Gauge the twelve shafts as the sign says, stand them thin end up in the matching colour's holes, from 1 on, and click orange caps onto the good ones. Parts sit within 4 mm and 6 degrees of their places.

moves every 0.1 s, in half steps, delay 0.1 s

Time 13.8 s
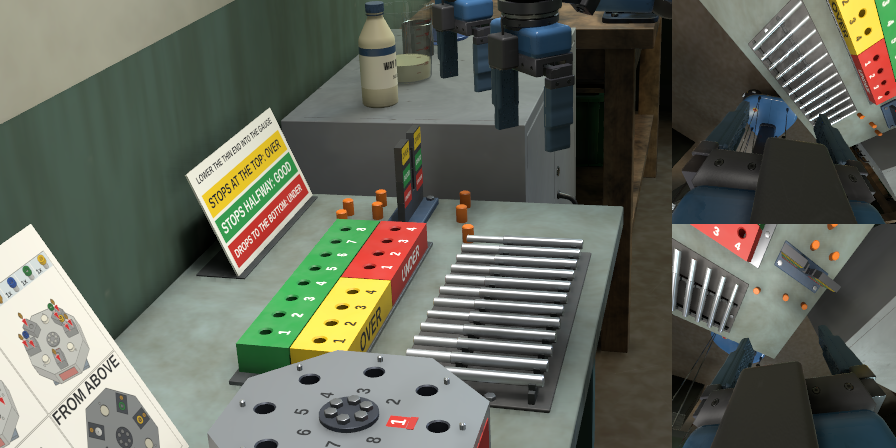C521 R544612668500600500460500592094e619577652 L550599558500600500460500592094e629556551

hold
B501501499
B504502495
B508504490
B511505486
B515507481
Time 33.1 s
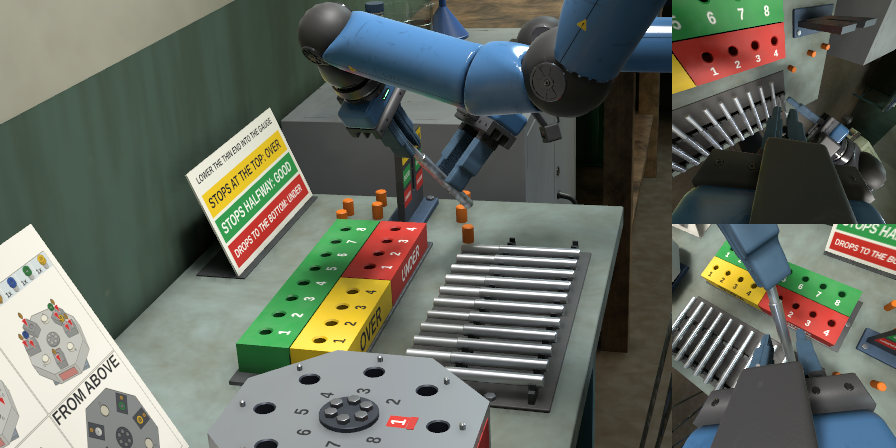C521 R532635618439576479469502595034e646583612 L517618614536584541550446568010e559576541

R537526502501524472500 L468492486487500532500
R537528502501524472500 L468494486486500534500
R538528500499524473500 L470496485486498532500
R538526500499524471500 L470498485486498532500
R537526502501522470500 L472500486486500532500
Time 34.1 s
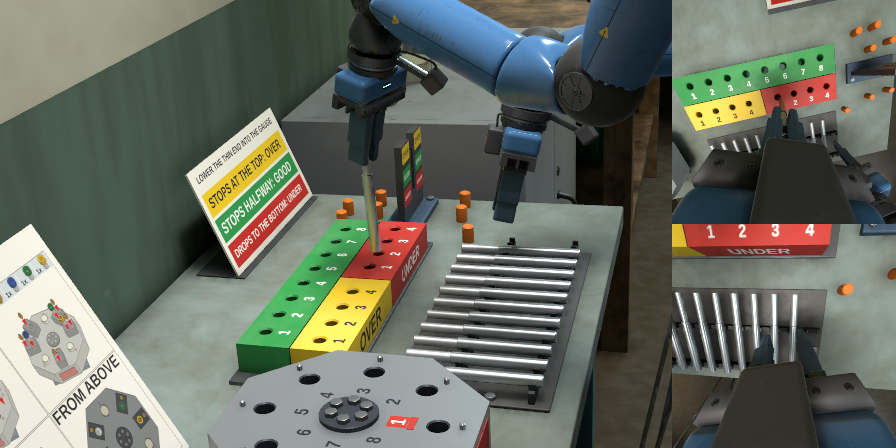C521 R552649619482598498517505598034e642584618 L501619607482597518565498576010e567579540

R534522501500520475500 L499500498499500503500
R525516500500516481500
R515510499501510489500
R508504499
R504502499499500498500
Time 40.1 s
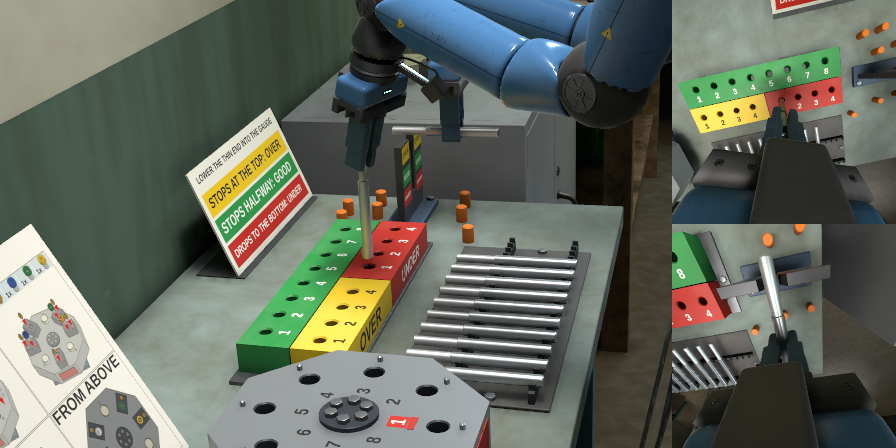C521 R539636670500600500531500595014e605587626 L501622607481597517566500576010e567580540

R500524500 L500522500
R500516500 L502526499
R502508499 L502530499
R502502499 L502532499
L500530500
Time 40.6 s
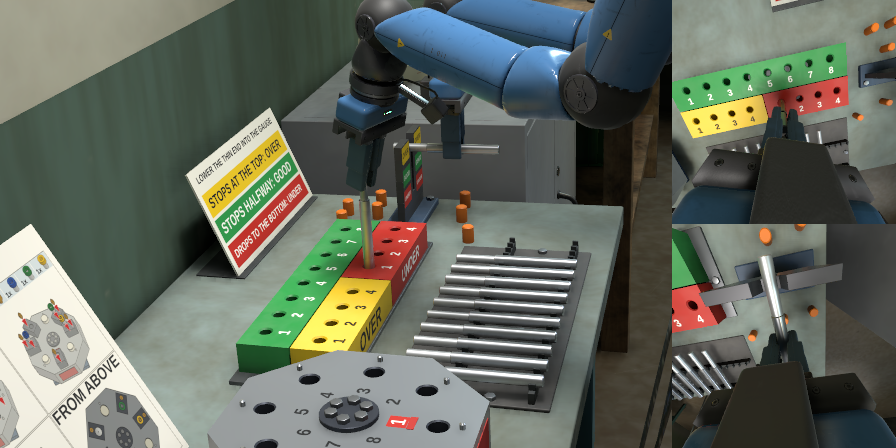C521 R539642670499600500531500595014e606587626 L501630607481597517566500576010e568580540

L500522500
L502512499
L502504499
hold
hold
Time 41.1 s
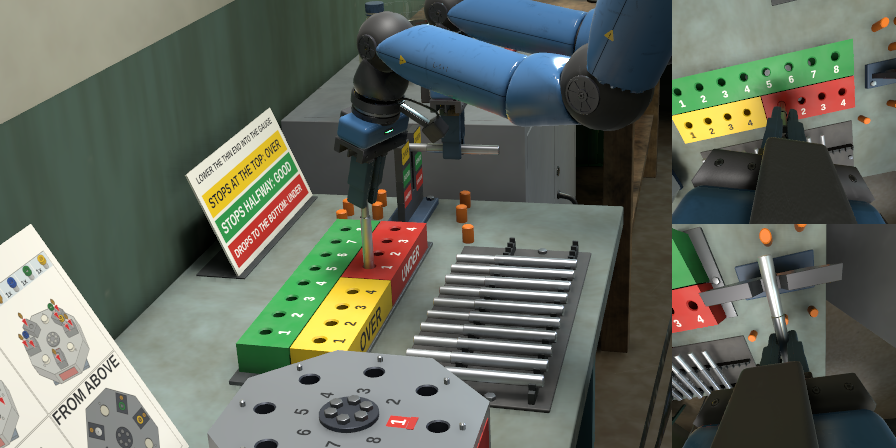C521 R539642670499600501531500595014e606587626 L501634607480597517565500576010e568580540

R501488497 L500502500500500500518
R501474496
R498462488499498504500
R501458477499494509500 L499500498
R504466456499486515500 L499486498
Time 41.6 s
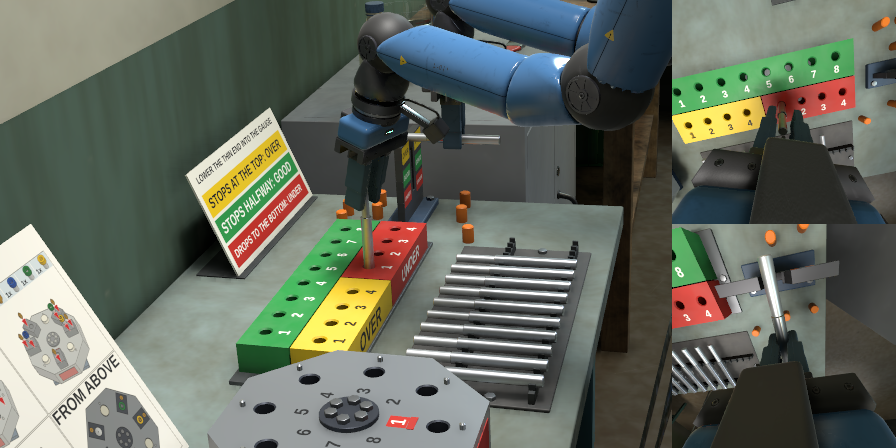C521 R539634666495600500528502596014e608587624 L500634607480597517566500576028e568580540

R504478444501480523500 L502470499
R504486437501478527500 L504450501501500496500
R504488435499476528500 L507438502503500491500
R499490435499476530500 L509448503507500483500
R495494436499476530500 L515468506513500475500
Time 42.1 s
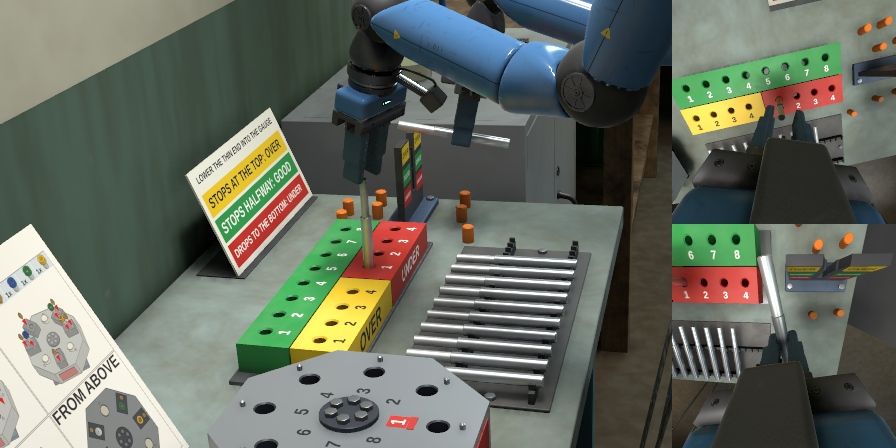C521 R540631650473596497508505600014e625587614 L502622607487597520565493575028e565579541

R487498437498476530500 L518478509514502468500
R482500439498476530500 L520482508516502465500
R479500437499474528500 L522482509516500465500
R477502438499474530500 L522480509516500465500
R475502439499476530500 L522480508516500465500
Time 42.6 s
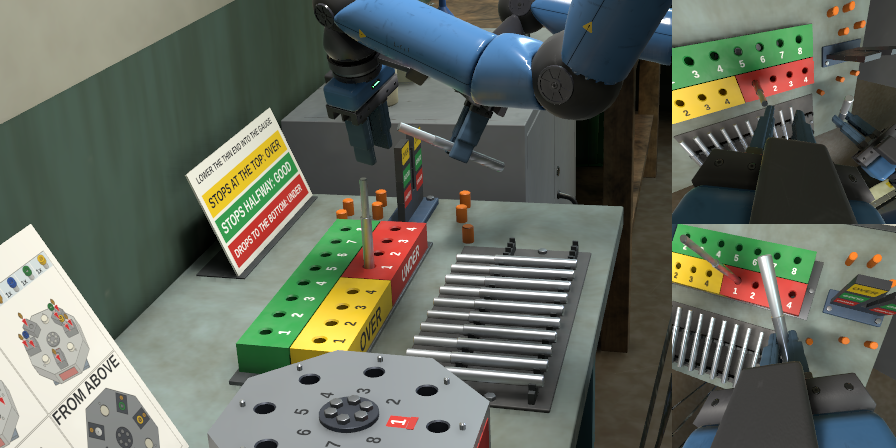C521 R535631633449585487482505598014e638585610 L507617610518592534559463572028e559576541

R477502438499476528500 L520480508516500465500
R478502440499476528500 L520480508514502466500
R480502448498480526500 L517480507513502468500
R488502464499486517500 L513486506511500477500
R494500481499492509500 L508490504508500487500
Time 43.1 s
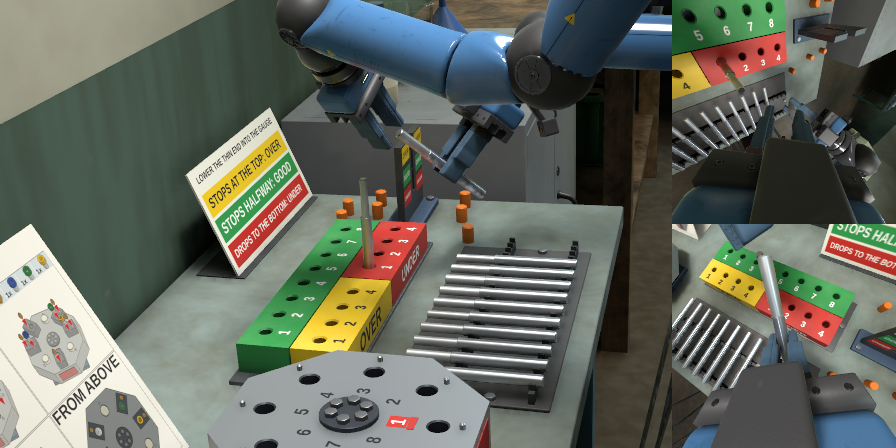C521 R529632619435572475464499593014e644583611 L512612612543578545545438565028e553573541

R497500492499496504500 L504494501
L502498499501500497500
L502500499499500498500
hold
hold
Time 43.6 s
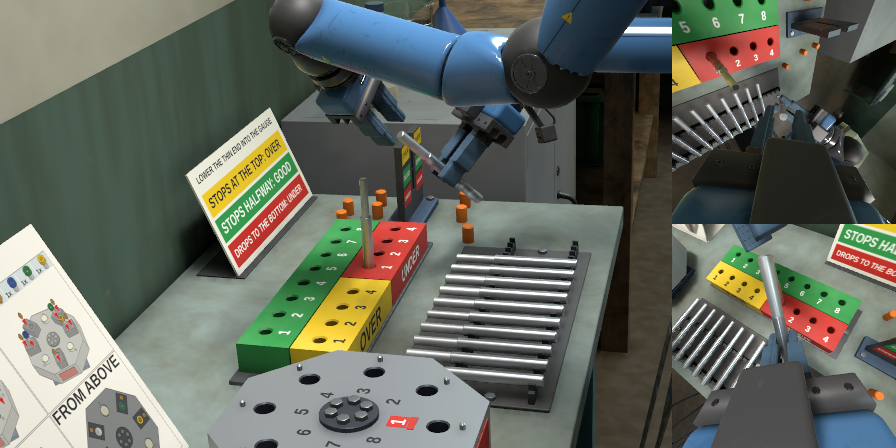C521 R529632618434570474462499592014e644583611 L513611612546576546543436564028e552573541

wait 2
L505504503
L509508503
L517516507
L522522509
L527526510
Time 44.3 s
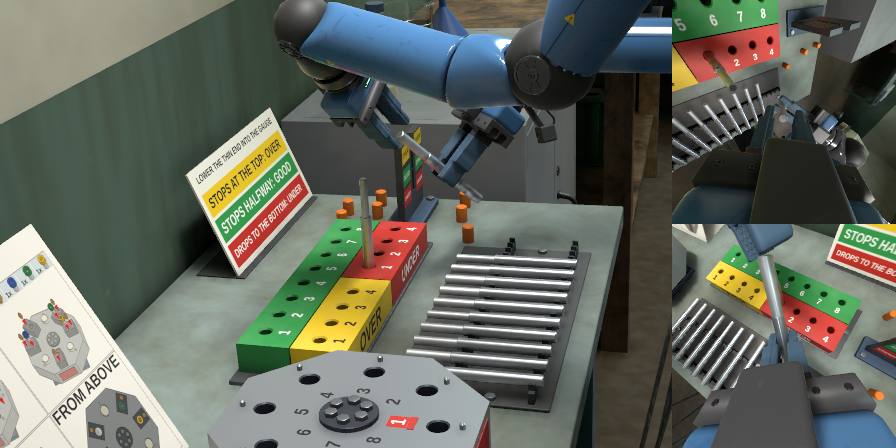C521 R529632618434571474462499592014e644583611 L515614613546576546543436564028e554574541

L525526511
L519520506
L509510503
L504504501
hold
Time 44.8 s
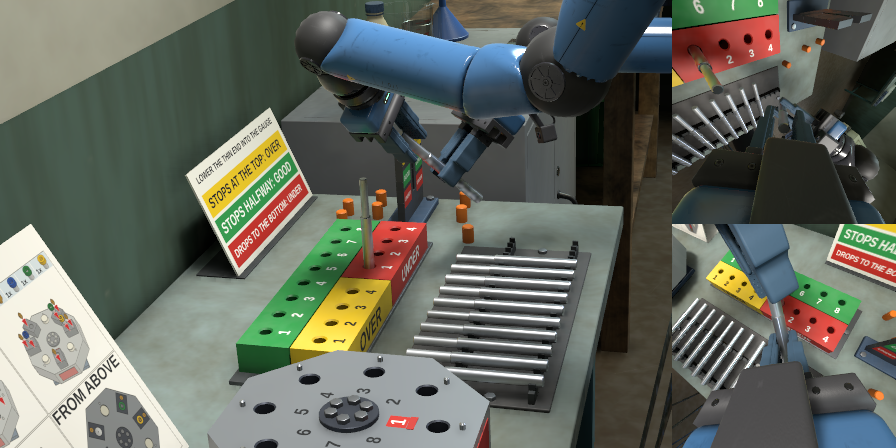C521 R529632618434570474462499592014e644583611 L520619615546576546543436564028e557576540

L500500500500500500481
hold
hold
L502498499
hold
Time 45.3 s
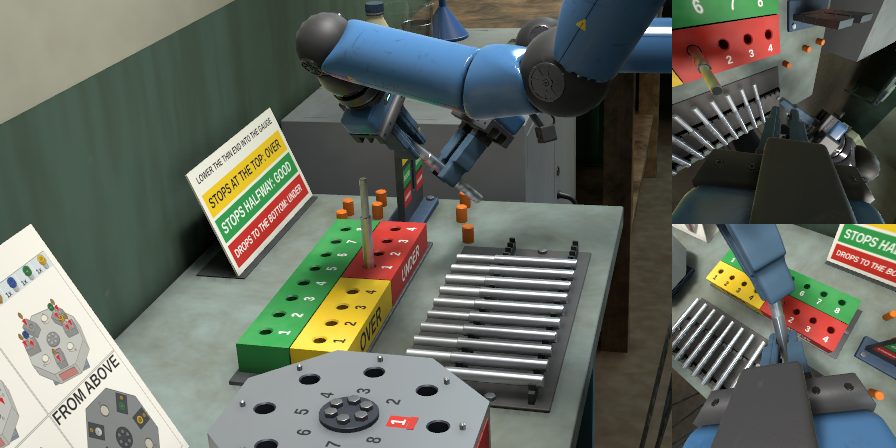C521 R529632618434570474462499592014e644583611 L520619615546576546543436564013e557576540

hold
R499500498500500500520 L500500500500500500496
L500500500500500500504
hold
R500498500
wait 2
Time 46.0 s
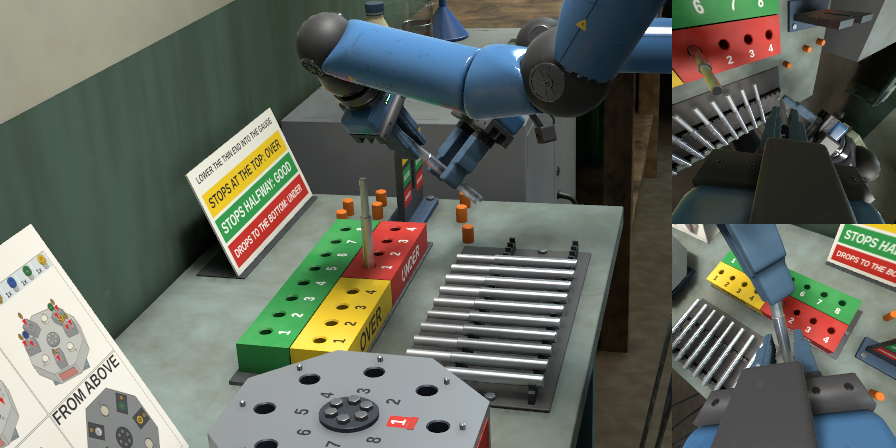C521 R529632618434570474462499592034e644583611 L520619615545577545543437564013e557576540

R502500499 L499498498
R506504498501504496500 L489498493499498503500
R511510496501508489500 L477500487496496506500
R521516493501514483500 L458502474492494513500
R529524492501520477500 L444504460489492518500
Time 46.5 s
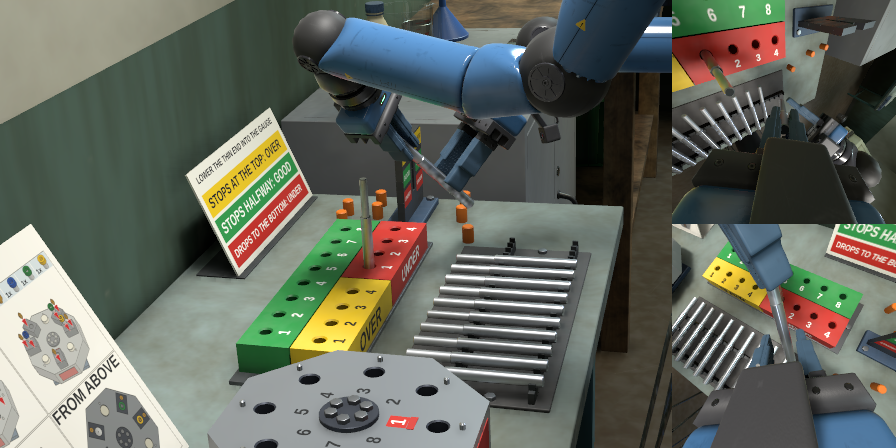C521 R531634617438575478468501595034e645583612 L515620612540581544545441568013e556576540

R534528493501524472500 L444502445488490521500
R535528490501526470500 L448498433486490522500
R537528490501526470500 L456492424484490522500
R537528490501526470500 L462490418485490524500
R537528490500526468500 L466492417487490523500
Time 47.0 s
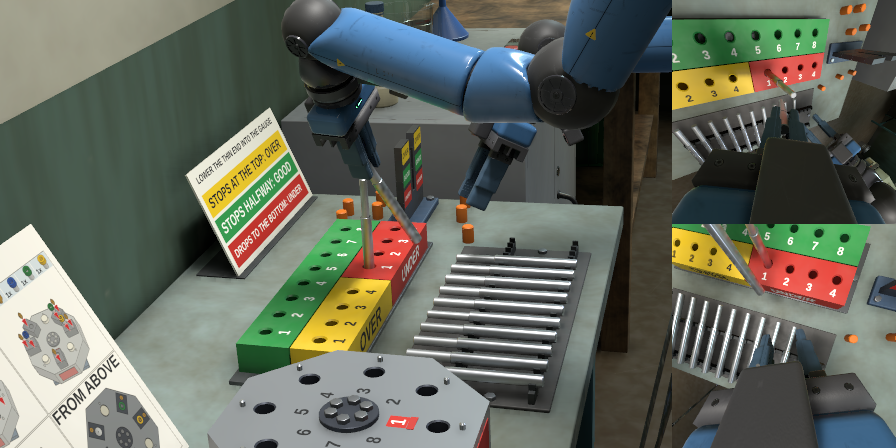C521 R541642615457590491492506600034e646583618 L501619594517592535548461579013e559579533

R535526490500526468500 L464492419486490522500
R535528490501524470500 L463494420486490522500
R535528490501524470500 L464496419486490522500
R535526490501526470500 L465498421484490522500
R537526490501524470500 L465498421485490524500
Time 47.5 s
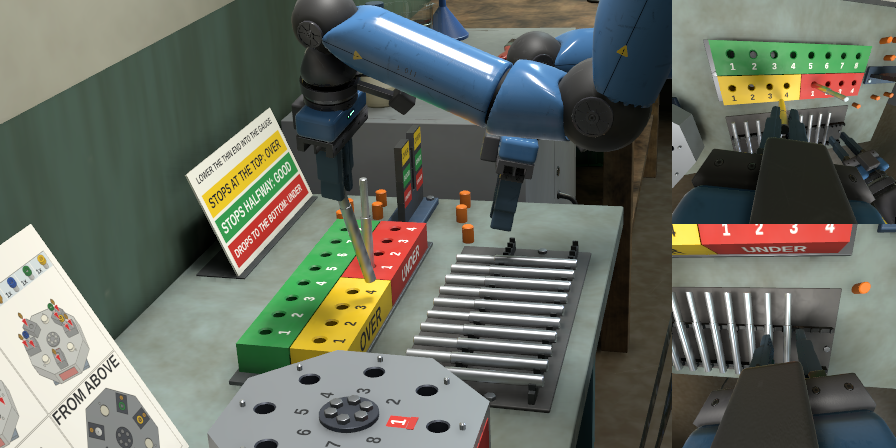C521 R550650612483599499518504598034e640585621 L491618571494597522546483587013e565582526

R532524489500522475500 L466500425487490523500
R527518491499518479500 L468502430488490521500
R515510495499512485500 L476502449490494514500
R508506497 L485502469492496509500
L493500485
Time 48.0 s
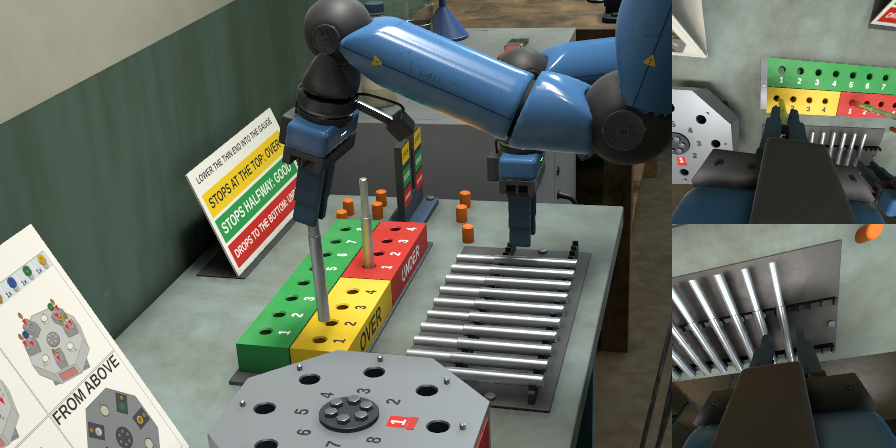C521 R556654610500600500532500595034e635586621 L484619555477597511541499591013e569584522

L499498496
hold
hold
L500498500501500502500
hold
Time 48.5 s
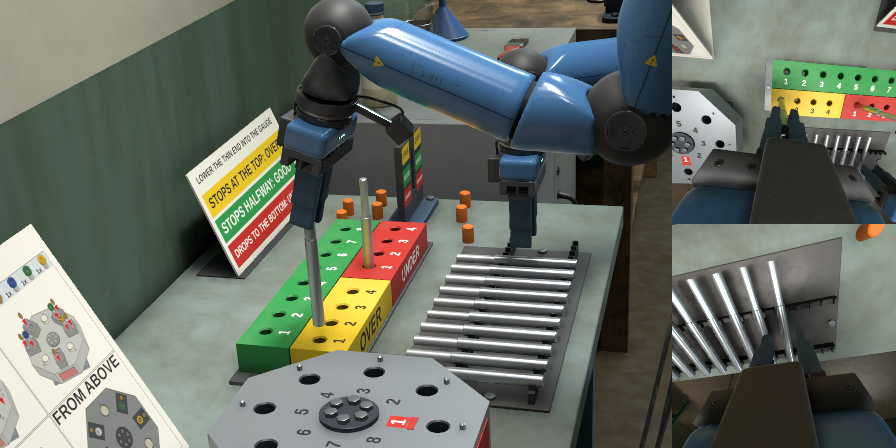C521 R556654610500600500532500595034e635586621 L483619555476596511541500591013e570584522

hold
hold
R501504502499500498491
R501512502
R502524499
R502532499
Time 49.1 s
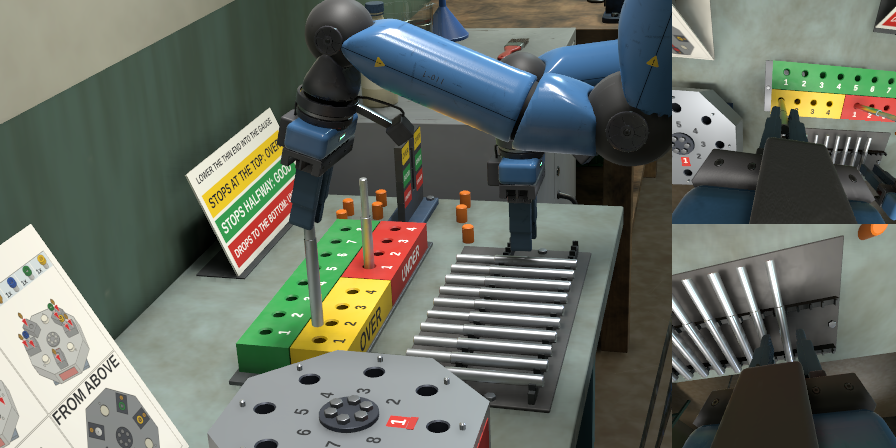C521 R557658610501600500532500595025e634586621 L483619555476596511541500591013e570584522

R500536500
R500536500
R500526500
R502516499
hold
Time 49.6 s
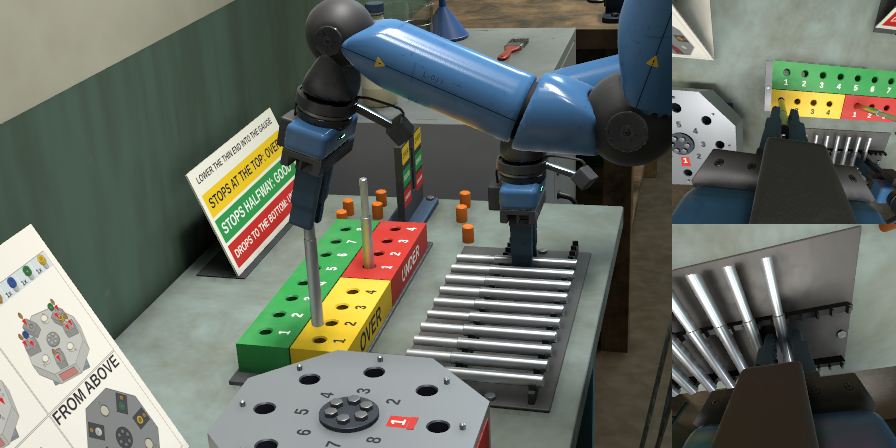C521 R556665610500600500532500595025e633586621 L483619555476596511541500591013e570584522

hold
R500498500500500500475
hold
R500500500
hold
hold
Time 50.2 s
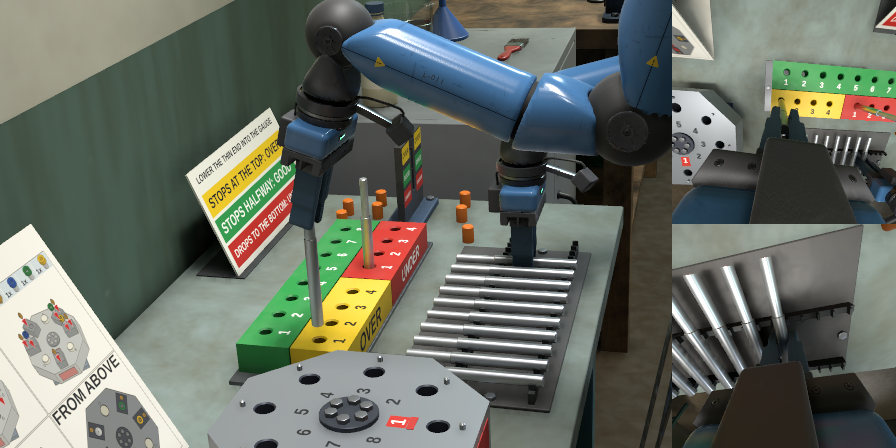C521 R556665610500600500532500595014e633586621 L483619555475596511541500591013e570584522

hold
R500498500
R501490502
R501476504
R498458518
R491442537
R485438562
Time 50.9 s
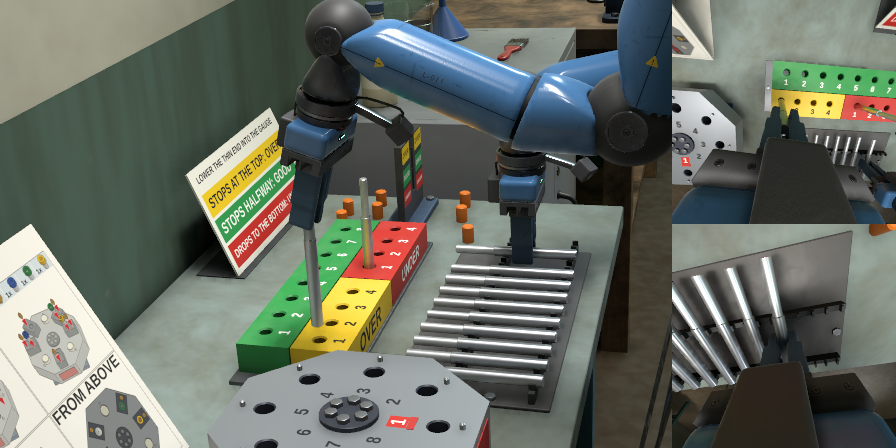C521 R556659613500600500532500595014e634586620 L483619555476596511541500591013e570584522

R482440584
R479440594
R479442596
R479442596
R477442596
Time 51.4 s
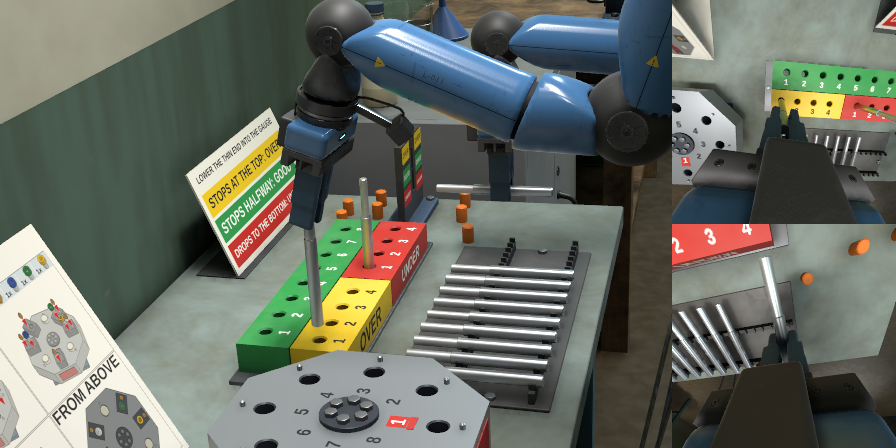C521 R551643636500600499532501595014e626587616 L483619555476596511541500591013e570584522

R476448597
R471458596
R464472594
R460486589
R467496566
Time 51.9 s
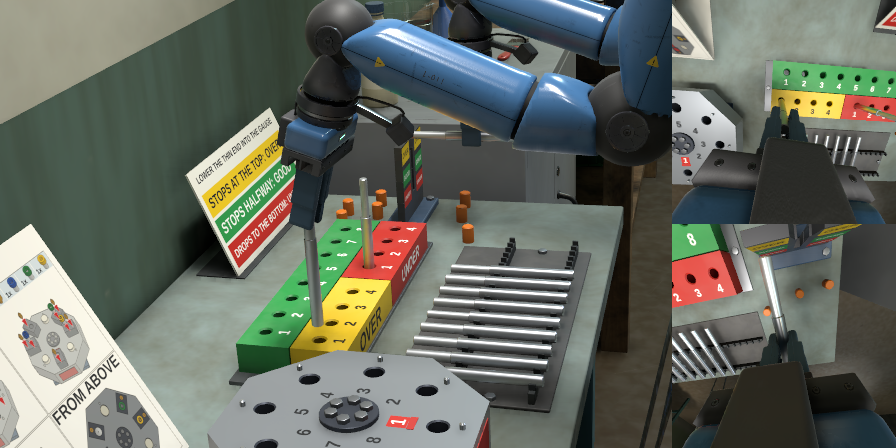C521 R543632662500600499532501595014e609587624 L483619555475596511541500591013e570584522

R478500541
R489500518
R497498505
hold
hold
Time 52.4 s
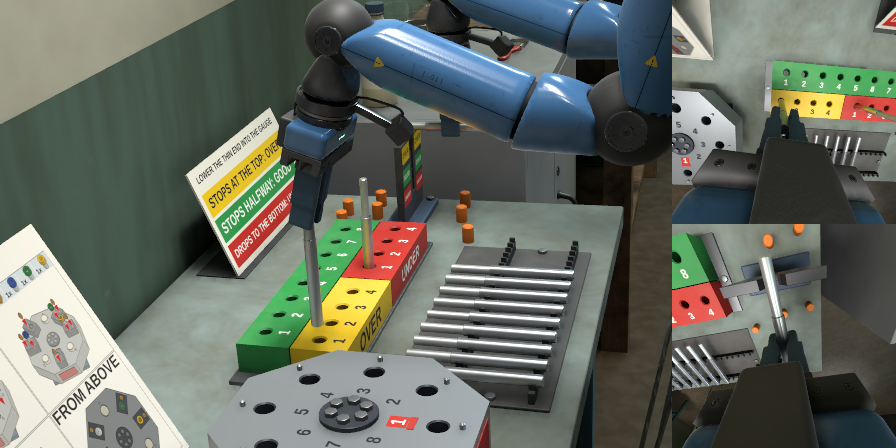C521 R539632670500600500531500595014e604586627 L483619555476596511541500591013e570584522

hold
hold
hold
R500506500 L502502499
R500514500 L502508499
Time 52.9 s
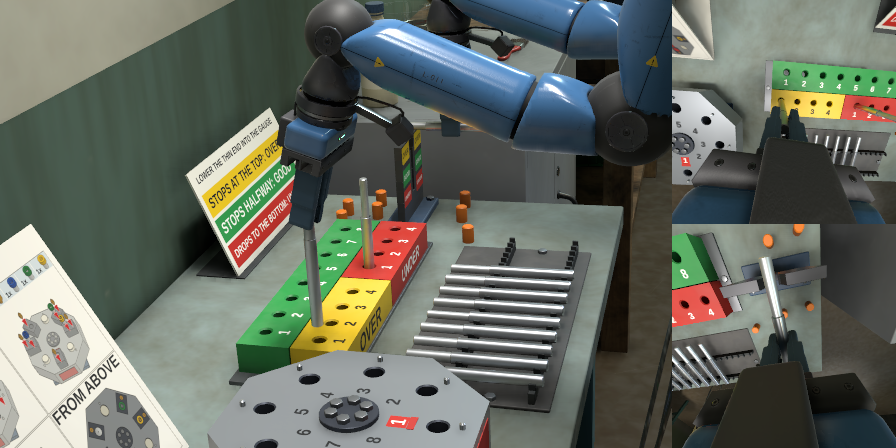C521 R539632670500600500532500595014e604586627 L483619555475596511541500591013e570584522

R502524499 L502516499
R502532499 L502522499
R500534500 L500524500
R500532500 L500524500
R500534500 L502530499
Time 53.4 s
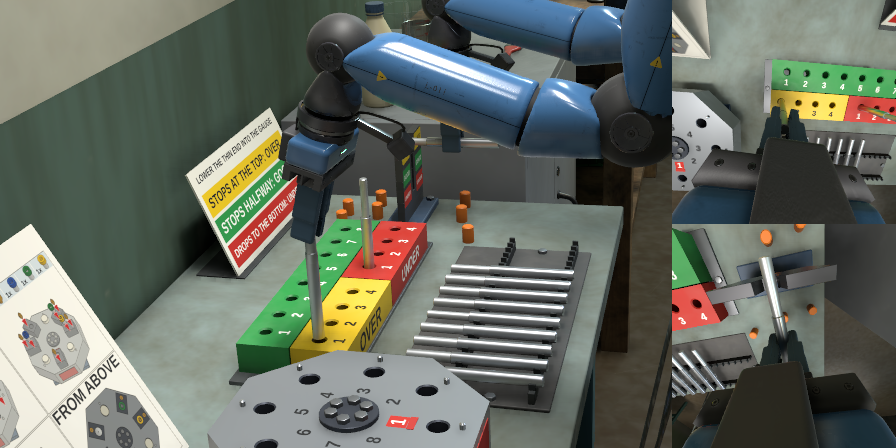C521 R539641670501600500532500595014e605587626 L483625555475596511541500591013e571585522

R500536500 L502534499
R500532500 L502532499
R500526500 L500528500
R500518500 L500518500
R502510499 L502508499
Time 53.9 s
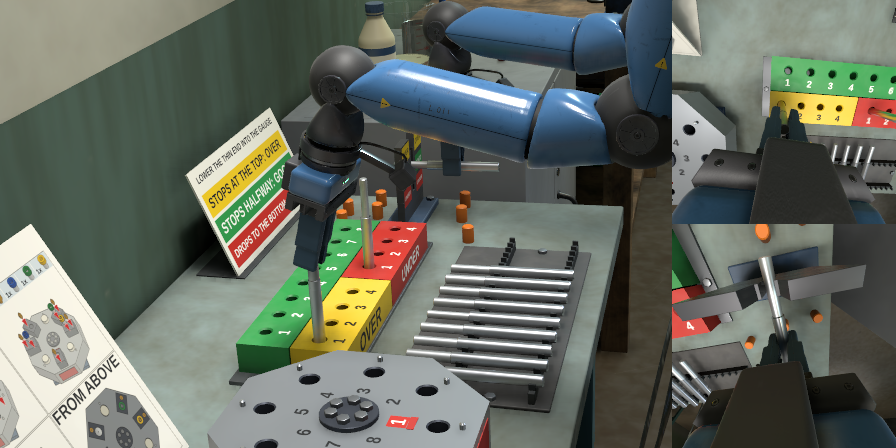C521 R538650670500600500531500595014e605587626 L483634555476596511541500591013e572585521

hold
hold
L500500500499500498500
hold
R502500499 L500502500499500498515
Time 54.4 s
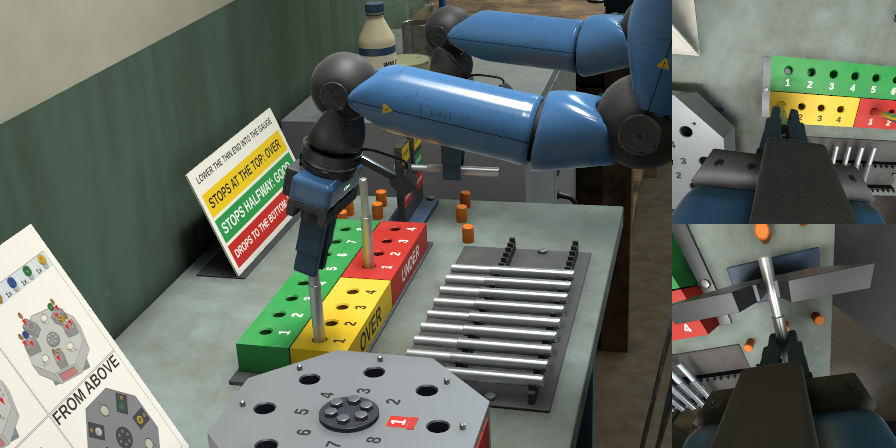C521 R538650670499600500531500595014e605587626 L483634555475596511541500591013e572585521

R502490499
R502474499
R498450501
R499432498 L500498500
R502434487501498504500 L500486500
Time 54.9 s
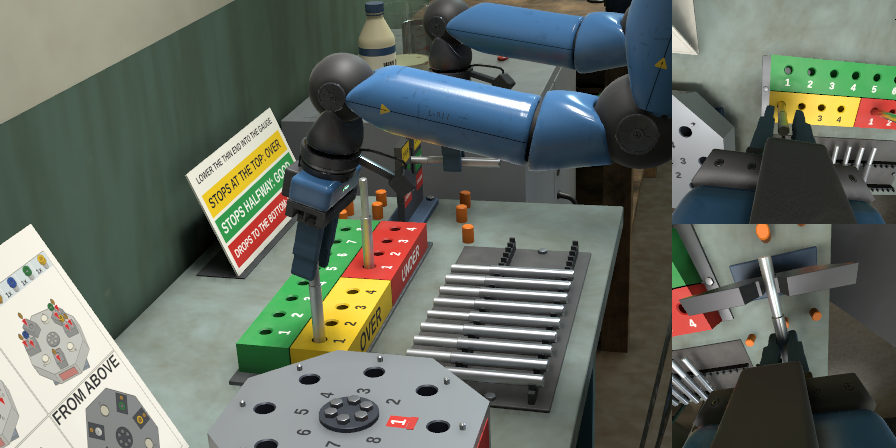C521 R539643670500600500532500595014e605587626 L483634555476596511541500591028e572585521

R503446472501494508500 L502474499
R504464456499486515500 L506454504501500497500
R505478446499480523500 L509442514503502495500
R505486439499478528500 L519448538508506487500
R504490437499476528500 L534466563514510478500
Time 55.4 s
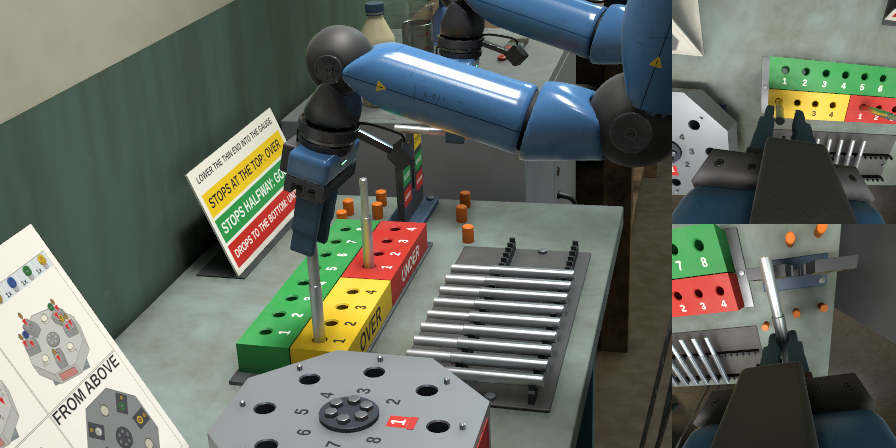C521 R539632660486599499520503598014e617588618 L485624557479597513542497591028e569584523

R500492437499476528500 L539476580517512475500
R494492439499476528500 L544482587518512471500
R488496439499476528500 L545484590518512471500
R484500440499476528500 L545484590518512471500
R482500439499476530500 L546482588520514470500
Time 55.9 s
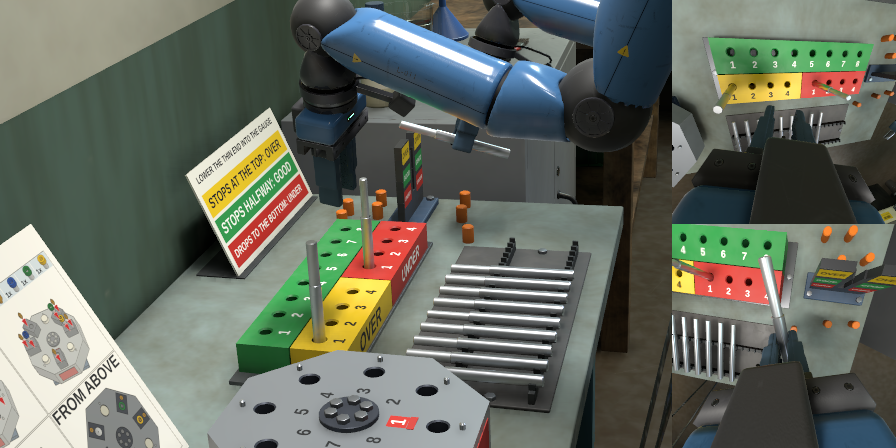C521 R537631641460591492493506600014e633586611 L497618582509595530548469582028e562581529

R480500439499476530500 L546480586520514470500
R477502438499476528500 L546480586520512470500
R477502438499476528500 L546480586520512470500
R478502442499476528500 L541482579518512473500
R480502448498478526500 L535484566515510476500
